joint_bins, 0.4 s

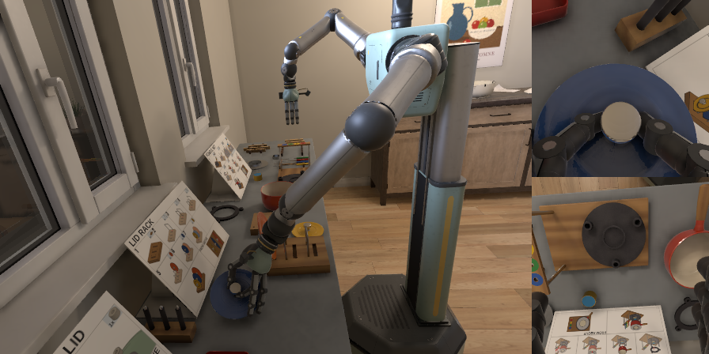R joints -30 128 21 121 -61 20 53, 440 -369 377, 0 0 -100, 0 100 0, 126, tips 0 -75 145, 23 74 147, 0 74 147, -23 74 147. L joints 65 56 -116 80 -9 -36 -112, 621 486 77, 61 29 -73, 71 -61 35, 12, tips 0 19 144, 23 -84 143, 0 -11 146, -23 -82 142. Torso joints 852. Base. Camera 413 1145 686, 12 -92 -37, -99 -8 -11

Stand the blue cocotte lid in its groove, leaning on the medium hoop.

128 128 128 128 128 128 128 255 128 128 128 128 128 128 128 128 128 128 128 128 124 142 149 138 116 142 171 0 128 128 128 128 132 129 128 129 127 128 128 128 128 128 128 128
